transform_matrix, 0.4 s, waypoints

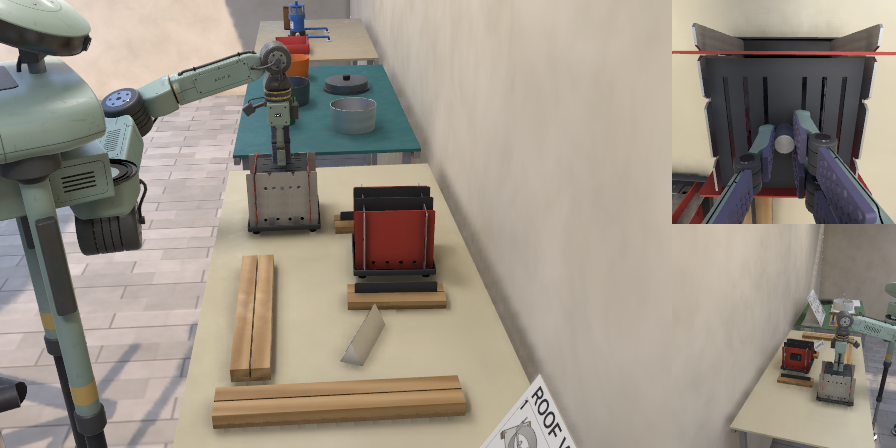R 704 231 170, 0 -1 -100, 46 89 -1, 14. Base. Camera -16 -1260 805, 45 77 -45, 86 -51 -2
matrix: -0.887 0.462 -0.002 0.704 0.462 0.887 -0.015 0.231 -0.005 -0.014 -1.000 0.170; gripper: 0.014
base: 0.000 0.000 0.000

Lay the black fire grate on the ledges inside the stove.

matrix: -0.887 0.462 -0.002 0.704 0.462 0.887 -0.014 0.232 -0.005 -0.013 -1.000 0.118; gripper: 0.000
